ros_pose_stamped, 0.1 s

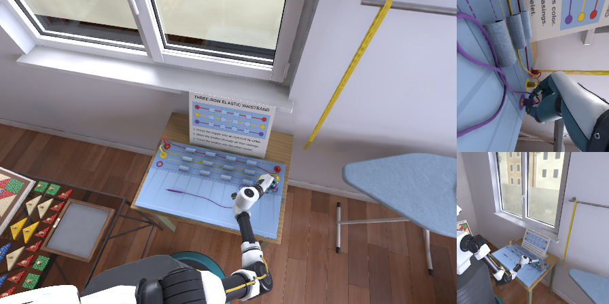R 343 -613 24, -24 -67 -70, 89 -44 11, 3, tips 14 35 124, 17 61 126, 7 45 63, -10 43 56, -22 41 51. Base. Camera 14 -294 1118, 46 -13 -88, -28 -96 -1
pose: {position: {x: 0.3434, y: -0.6134, z: 0.0243}, orientation: {x: 0.795, y: 0.467, z: -0.298, w: 0.247}}
gripper: {position: 0.0027}
thumb: {thumb_x: 0.0142, thumb_y: 0.0354, thumb_z: 0.1239}
index: {index_x: 0.0167, index_y: 0.0613, index_z: 0.1255}
middle: {middle_x: 0.0065, middle_y: 0.0450, middle_z: 0.0627}
ring: {ring_x: -0.0105, ring_y: 0.0428, ring_z: 0.0559}
little: {little_x: -0.0217, little_y: 0.0415, little_z: 0.0508}
base: {forward: 0.0000, left: 0.0000, turn_left: 0.000}

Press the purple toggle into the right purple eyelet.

pose: {position: {x: 0.3420, y: -0.6134, z: 0.0217}, orientation: {x: 0.796, y: 0.467, z: -0.299, w: 0.243}}
gripper: {position: 0.0000}
thumb: {thumb_x: 0.0193, thumb_y: 0.0616, thumb_z: 0.1120}
index: {index_x: 0.0211, index_y: 0.0332, index_z: 0.1125}
middle: {middle_x: 0.0065, middle_y: 0.0451, middle_z: 0.0627}
ring: {ring_x: -0.0107, ring_y: 0.0432, ring_z: 0.0556}
little: {little_x: -0.0209, little_y: 0.0406, little_z: 0.0516}
